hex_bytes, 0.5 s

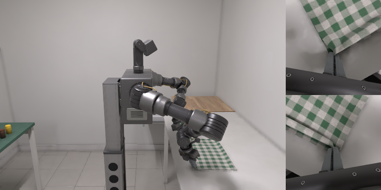R 295 743 1133, 37 92 16, 64 -13 -76, 3. L 293 744 1505, 33 93 -17, -67 11 -74, 2. Base. Camera 1609, 0 26 96, 100 1 0

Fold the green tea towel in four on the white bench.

7F480380B7DC84880EF367EF80280582783D7FDF7F800800800
